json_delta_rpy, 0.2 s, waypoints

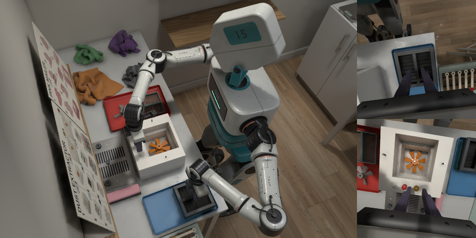R 507 33 162, 0 0 -100, -9 100 0, 38. L 312 289 86, 0 0 -100, -11 99 0, 32. Base. Camera 541 709 1386, -17 -52 -84, -96 26 3

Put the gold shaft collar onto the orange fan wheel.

{"right": {"position": {"x": 1.0, "y": -0.1, "z": -16.0}}, "left": {"position": {"x": 0.0, "y": -0.1, "z": 0.1}}}
